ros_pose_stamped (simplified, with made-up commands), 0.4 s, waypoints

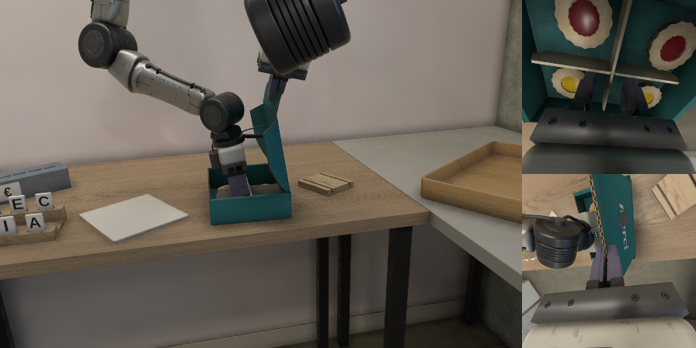R 237 -51 1047, -13 39 -91, 93 -26 -24, 2. L 163 -5 839, 14 -4 -99, -26 -96 0, 40. Base. Camera -139 -894 1181, 35 88 -32, 92 -39 -4
right_pose: {position: {x: 0.2370, y: -0.0509, z: 1.0466}, orientation: {x: -0.791, y: -0.575, z: -0.064, w: 0.200}}
right_gripper: {position: 0.0021}
left_pose: {position: {x: 0.1628, y: -0.0054, z: 0.8392}, orientation: {x: 0.989, y: -0.133, z: 0.071, w: 0.012}}
left_gripper: {position: 0.0398}
base: {forward: 0.0000, left: 0.0000, turn_left: 0.000}

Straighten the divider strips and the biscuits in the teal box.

right_pose: {position: {x: 0.2368, y: -0.0508, z: 1.0464}, orientation: {x: -0.791, y: -0.574, z: -0.064, w: 0.202}}
right_gripper: {position: 0.0002}
left_pose: {position: {x: 0.1635, y: -0.0051, z: 0.8387}, orientation: {x: 0.989, y: -0.133, z: 0.071, w: 0.012}}
